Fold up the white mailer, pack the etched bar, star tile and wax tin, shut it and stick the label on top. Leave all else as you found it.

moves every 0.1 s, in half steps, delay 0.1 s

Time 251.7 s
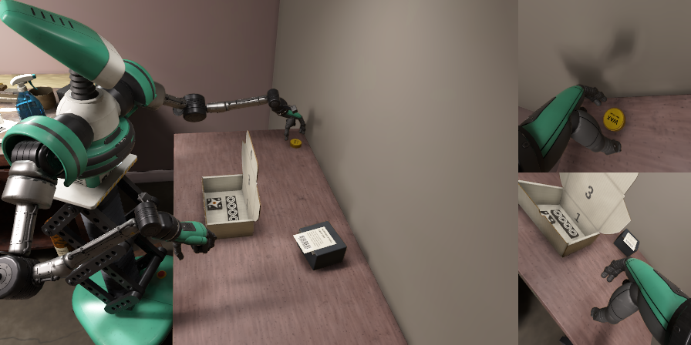C539 R467708415500600500585500553060t514509624i523585625m506584625r490540566l478539560e373689375 L553725602510599488424500435082t515502624i524405625m506405626r490460566l479461559e444690584

L517538511
L517544511
L512542509
L505536504
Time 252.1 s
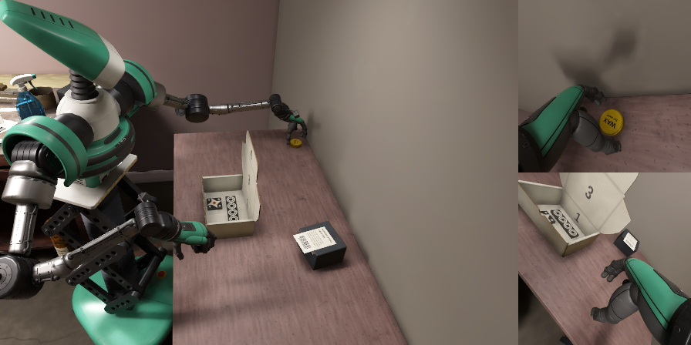C539 R467708415500600500585500553060t514509624i523585625m506584625r490540566l478539560e373689375 L556733604510599488424499435082t515502624i524405625m506405626r490460566l479461559e447688581

L501528502
L500520500
hold
Lm500498500
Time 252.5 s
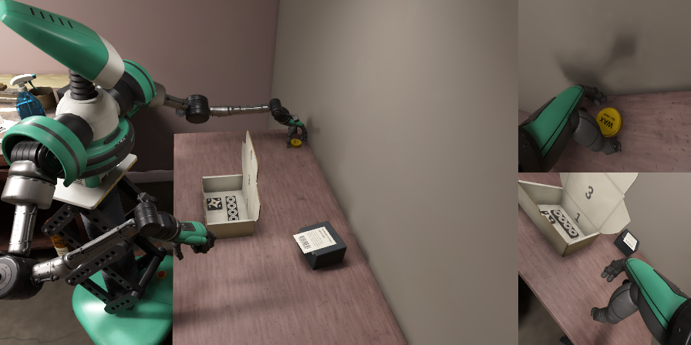C539 R466708415501600500585500553060t514509624i523585625m506584625r490540566l478539560e373689375 L556737605511599489424501435081t515502624i524405625m506406625r490460566l479461559e448688579

hold
hold
Lt500497500i500502500m500503501
Lt500492500i500508500m500509501
Lt500488500i500512500m500513501
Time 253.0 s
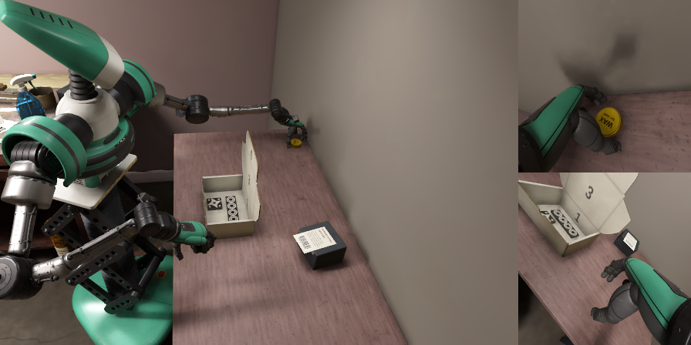C539 R467708415500600500585500553060t514509624i523585625m506584625r490540566l478539560e373689375 L556737605511599489424501435080t515501624i524406625m506406624r490460566l479461559e448689579

Lt500488500i500511500
Lt500488500i500511500m500512500
Lt500489500i500512500m500512500
L497512499t500490500i500510500m500512500
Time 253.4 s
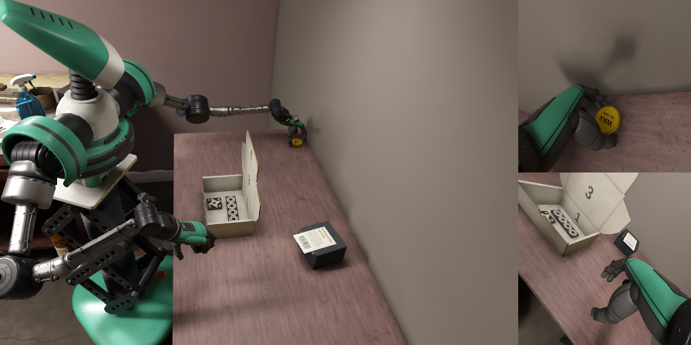C539 R467708415500600500585500553060t514509624i523585625m506584625r490540566l478539560e373689375 L556737605511599489424501435055t515488624i524421626m507416625r490460566l479461559e448689579

Lt500501500i500501500m500504501
Lt500496499i499502499m500498500
Lt501490499i499504499m500499500r500500497l500500498
Lt501487499i499506499m499500500l501500497
Lt501488499r500500497
